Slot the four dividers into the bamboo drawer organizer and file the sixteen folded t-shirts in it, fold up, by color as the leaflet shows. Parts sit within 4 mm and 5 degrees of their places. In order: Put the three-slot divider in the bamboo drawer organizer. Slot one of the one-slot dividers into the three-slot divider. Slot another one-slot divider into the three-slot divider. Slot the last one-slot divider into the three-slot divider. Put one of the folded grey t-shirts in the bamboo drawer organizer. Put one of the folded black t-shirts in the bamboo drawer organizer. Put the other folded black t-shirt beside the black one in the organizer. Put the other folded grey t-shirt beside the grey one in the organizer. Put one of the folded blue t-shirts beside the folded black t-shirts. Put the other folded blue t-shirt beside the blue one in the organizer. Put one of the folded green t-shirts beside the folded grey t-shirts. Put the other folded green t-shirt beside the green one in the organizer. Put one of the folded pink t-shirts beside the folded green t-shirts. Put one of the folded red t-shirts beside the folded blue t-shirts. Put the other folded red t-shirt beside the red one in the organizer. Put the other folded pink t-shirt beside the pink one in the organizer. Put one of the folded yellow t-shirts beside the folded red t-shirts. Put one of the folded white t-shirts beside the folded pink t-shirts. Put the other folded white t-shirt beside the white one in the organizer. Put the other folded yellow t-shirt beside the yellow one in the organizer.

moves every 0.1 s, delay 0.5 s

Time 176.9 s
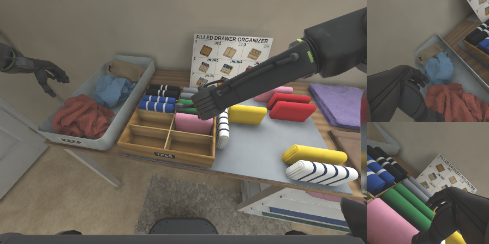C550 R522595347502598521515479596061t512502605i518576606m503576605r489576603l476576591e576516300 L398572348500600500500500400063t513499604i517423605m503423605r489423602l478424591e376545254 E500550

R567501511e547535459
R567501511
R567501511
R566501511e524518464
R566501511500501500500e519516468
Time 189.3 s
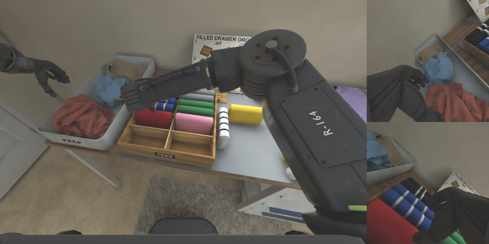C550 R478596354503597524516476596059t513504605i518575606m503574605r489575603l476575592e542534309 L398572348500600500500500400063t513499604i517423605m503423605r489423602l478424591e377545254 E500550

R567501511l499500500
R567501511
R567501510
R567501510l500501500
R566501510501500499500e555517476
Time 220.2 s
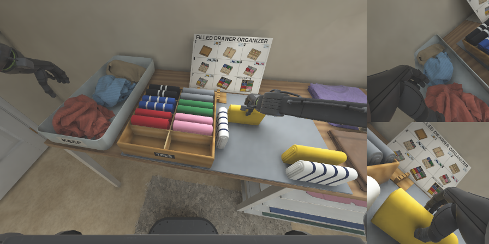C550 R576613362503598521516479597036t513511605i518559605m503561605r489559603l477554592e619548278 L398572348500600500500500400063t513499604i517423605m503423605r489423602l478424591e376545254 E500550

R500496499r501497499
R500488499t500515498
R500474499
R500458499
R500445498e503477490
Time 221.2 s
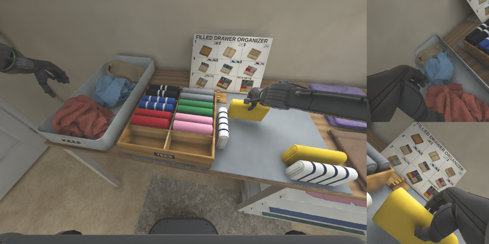C550 R576602362503598521516479596033t513513605i518559605m503559605r490559602l477555592e620546276 L398572348500600500500500400063t513499604i517423605m503423605r489423602l478424591e376545254 E500550

R440493483500501500500e474481528
R437499481e467481532
R436501481e460472531
R436500481e451461527
R436500481e443453522
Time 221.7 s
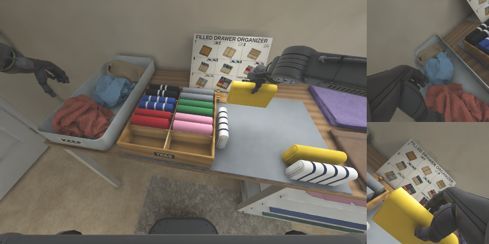C550 R567579360503598521516479596033t513513605i518559605m503559605r490559602l477555592e619535275 L398571348500600500500500400063t513499604i517423605m503423605r489423602l478424591e376545254 E500550

R437500481e435453517
R437500481e432458513
R438500481e430465509
R438500481e429470504
R438500481e432479502
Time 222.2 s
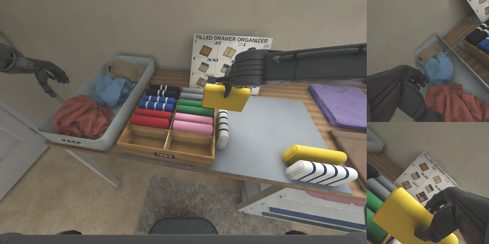C550 R539578352504598521516479596033t513513605i518559605m503559605r490559602l477555592e603525288 L398572348500600500500500400063t513499604i517423605m503423605r489423602l478424591e376545254 E500550

R438501481e437490502
R437501480e438495499
R437501481e443505502
R437500481t498515498e450518509
R439501481e454523509
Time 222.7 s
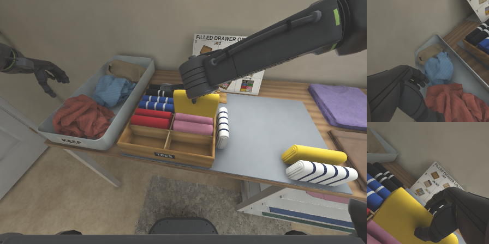C550 R511578344504598521517479596033t513513605i518559605m503559605r490559602l477555592e573507294 L398572348500600500500500400063t513499604i517423605m503423605r489423602l478424591e376545254 E500550

R442501482500500501500e451517500
R453505485e455511493
R469511489
R485513494
R496509497
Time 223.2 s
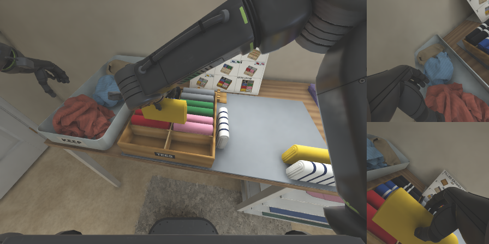C550 R482578336504598520517479596033t513513605i518559605m503559605r490559602l477555592e547507296 L398572348500600500500500400063t513499604i517423605m503423605r489423602l478424591e377545254 E500550

hold
hold
Rt500515497i499493499m500495498
hold
hold
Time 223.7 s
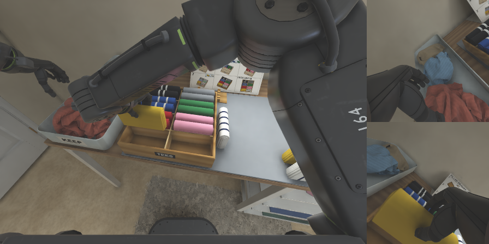C550 R466582331504598520517479596033t512513605i518559605m503559605r490559602l477555592e530513296 L398572348500600500500500400063t513499604i517423605m503423605r489423602l478424591e377545254 E500550

hold
R503500500
hold
hold
hold
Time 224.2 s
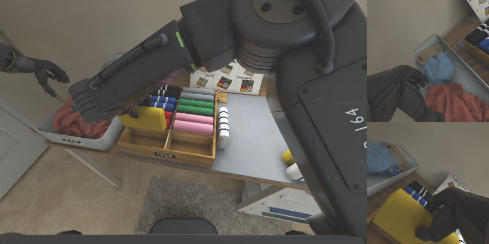C550 R466582331504598520517479596033t512513605i517559605m503559605r490559602l477555592e529513296 L398572348500600500500500400063t513499604i517423605m503423605r489423602l478424591e377545254 E500550

R501506497
R501514496500500501500e500509506
R501525495500499502500e499516510
R501534496500499503500e499522512
R501541498e496527512
R501543500e494530512
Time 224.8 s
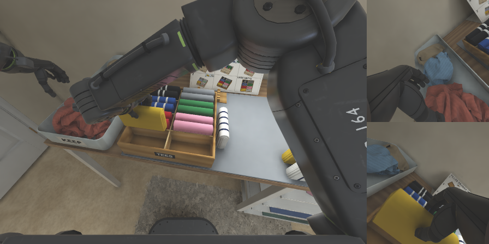C550 R466582331504598520517479596033t512513605i517559605m503559605r490559602l477555592e530513296 L398572348500600500500500400063t513499604i517423605m503423605r489423602l478424591e377545254 E500550

R502542501e494530511
R502539501e495528509
R502531501e496523506
R501522500
R501511499
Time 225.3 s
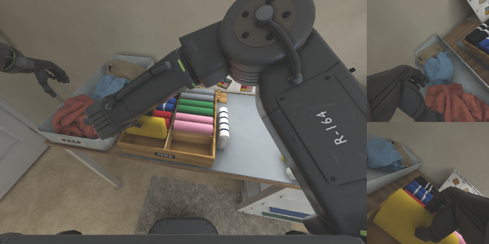C550 R466595330501598520517480597033t512513605i517559605m503559605r490559602l477555592e529521300 L398572348500600500500500400063t513499604i517423605m503423605r489423602l478424591e376545254 E500550

hold
hold
R501500499t501515498r499498500
hold
Rt501512498i500495499m501497499r500499500
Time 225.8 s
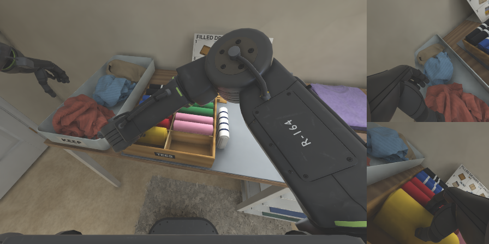C550 R466610331501598520517480597033t512513605i517559605m503559605r490559602l477555592e527533303 L398572348500600500500500400063t513499604i517423605m503423605r489423602l478424591e377545254 E500550

Rt500504500i500498500m500499500
R501499498t499499500i500501500m500501500r501500500l500501500
R501497498t499499500i500501500r501501500l500502500
R501493498t499498500i500502500m500502500r500503500l500503500
R501488498t500498500i500503500m500503500r500503500l500503500e501488497
R502481498t500495500i500507500m500507500r500508500l500507500e503483496
R506470499t500492499i500512499m500512500r500512500l499517500e510475495
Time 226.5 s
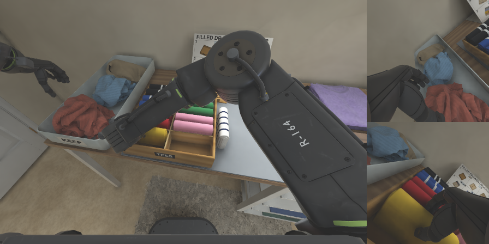C550 R466610331501598520517480597034t513513605i517559606m504559605r489559602l477555592e527533304 L398572348500600500500500400063t513499604i517423605m503423605r489423602l478424591e377545254 E500550

R512462501500498500500t500490499i500514499m500514500r500513500l499519499e520470496
R518469502500492500500t500494500i500510500r500510500l500513498e530476501
R523483503500485499500e541488508
R530495504500481499500l501502499e551499512
R536500505500479499500
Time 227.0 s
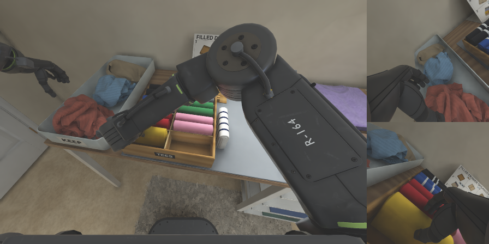C550 R466606331501598520517480597041t512510605i517563606m503563605r490563602l477560592e527530303 L398572348500600500500500400063t513499604i517423605m503423605r489423602l478424591e377545254 E500550

R539501505500478500500
R540501504500478500500e564500501
R540500504500478500500
R541501505500479500500l500499501
R541501505500479500500
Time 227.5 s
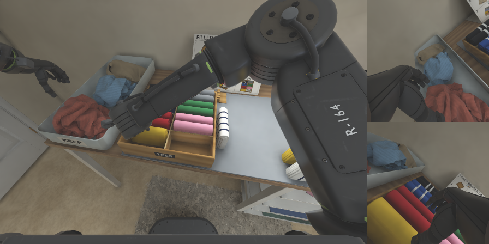C550 R474595332498598521502479598064t512501605i517577605m503577605r490577603l477578590e541523305 L398572348500600500500500400063t513499604i517423605m503423605r489423602l478424591e377545254 E500550

R541501505500478499500
R540501504500478499500e554497478
R540500505500478500500e547496475
R540501505500479500500l500501500e544495473
R541501505500479500500e538497473
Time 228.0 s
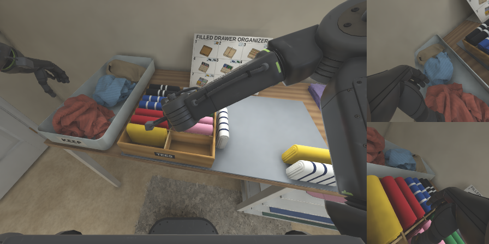C550 R490595335492598519469479593064t512501605i517577606m503577605r490577603l477579590e569523305 L398572348500600500500500400063t513499604i517423605m503423605r489423602l478424591e376545254 E500550

R541502505500478499500e530491473
R539502504499478499500e514478476
R532501503500481500500e500471482
R525499506501487500500e508489487
R520499505501490500500e523520490
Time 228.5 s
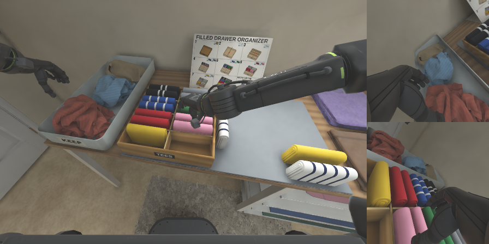C550 R508595337486598516440479577064t512501605i517577606m503577605r490577603l477578590e593524296 L398572348500600500500500400063t513499604i517423605m503423605r489423602l478424591e376545254 E500550

R520501503500489500500
R527501501500484500500
R535501502500481500500
R538501503500478500500
R536502503500478500500
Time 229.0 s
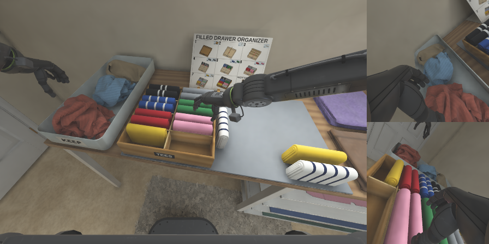C550 R523595339482598511420479556064t512501605i517577606m503577605r490577603l477578591e602519286 L398572348500600500500500400063t513499604i517423605m503423605r489423602l478424591e376545254 E500550

R531505503501480500500
R525510503501484500500
R517516502e499509503
R510519501500496500500e499505502
R504515500
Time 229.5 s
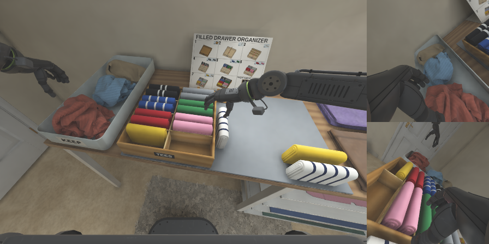C550 R535595341481598507409480536064t512501605i517577606m503577605r490577603l477578591e616541281 L397571348500600500500500400063t513499604i517423605m503423605r489423602l478424591e376545254 E500550

hold
hold
hold
hold
hold
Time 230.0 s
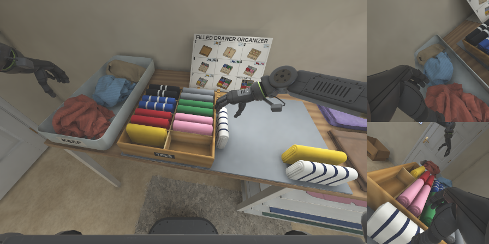C550 R545600343479598504403479515064t512501605i517577606m503577605r490577603l477578591e618548280 L398572348500600500500500400063t513499604i517423605m503423605r489423602l478424591e376545254 E500550

hold
R499501498
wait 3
R501506499t500501500i500498500m500497501r500498500l500497501
R501512499t500503500i500496500m500495501r500496500l500495501
R500521500m500495500l500495501
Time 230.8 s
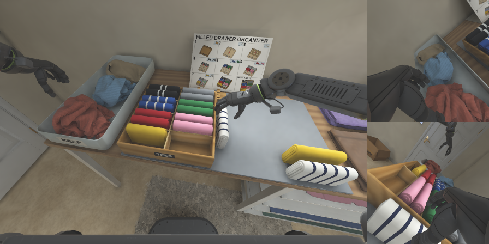C550 R546601343480598504403479515064t512501605i517577606m503577605r490577603l477578591e618548280 L398572348500600500500500400063t513499604i517423605m503423605r489423602l478424591e376545254 E500550

R500526500t500503500i500496500m500495500r500496500l499496500
R500525499t500503500i500496500m500495500r500496500l499499499
R501520499t500503500i500496500m500495500r500496500l499501499
R501512499t500503500i500496500m500495500r500496500l499503498
Rt500503500i500495500m500495500r500495500l499503498
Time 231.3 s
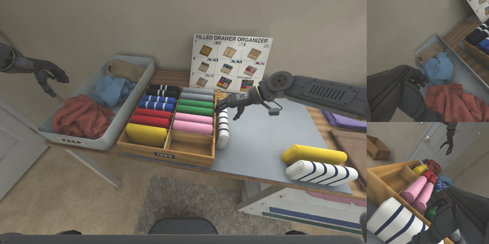C550 R546604342480598504403479515059t512503605i517575605m503574606r490575603l478573592e618549280 L398572348500600500500500400063t513499604i517423605m503423605r489423602l478424591e376545254 E500550

Rt500503500m500495500r500495500l499503498
Rt500504500m500494500r500495500l499507498
Rt500504500m500494500r500494500
Rt500504500i501495500m500494500r500494500l499507498
Rt500505500m500500499r500494500
